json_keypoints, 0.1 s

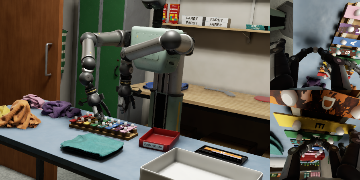R 556 84 860, -20 37 -91, -87 -49 -1, 0, tips 0 -5 141, 23 92 137, 0 4 144, -23 78 145. L 409 107 898, -4 -1 -100, 95 31 -4, 11, tips 0 16 145, 23 -85 142, 0 -12 146, -23 -85 142. Base. Camera 1764 1395 1380, -73 -66 -19, -68 73 8
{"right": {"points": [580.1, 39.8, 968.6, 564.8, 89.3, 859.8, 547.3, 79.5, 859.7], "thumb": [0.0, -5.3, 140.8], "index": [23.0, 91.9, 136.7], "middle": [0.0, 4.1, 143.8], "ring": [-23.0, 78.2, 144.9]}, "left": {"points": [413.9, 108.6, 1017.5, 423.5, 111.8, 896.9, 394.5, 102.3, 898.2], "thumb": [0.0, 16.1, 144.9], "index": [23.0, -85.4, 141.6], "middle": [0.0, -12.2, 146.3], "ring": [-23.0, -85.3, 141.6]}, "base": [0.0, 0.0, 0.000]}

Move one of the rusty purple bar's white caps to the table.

{"right": {"points": [575.9, 39.3, 951.3, 560.2, 88.2, 842.4, 542.6, 78.3, 842.4], "thumb": [0.0, 29.4, 115.5], "index": [23.0, 85.7, 140.5], "middle": [0.0, -47.2, 93.5], "ring": [-23.0, 77.9, 145.0]}, "left": {"points": [390.9, 91.7, 983.0, 394.9, 92.9, 862.7, 375.7, 87.5, 863.6], "thumb": [0.0, 13.4, 144.2], "index": [23.0, -90.9, 138.1], "middle": [0.0, -7.8, 145.5], "ring": [-23.0, -90.8, 138.1]}, "base": [0.0, -0.1, 0.000]}
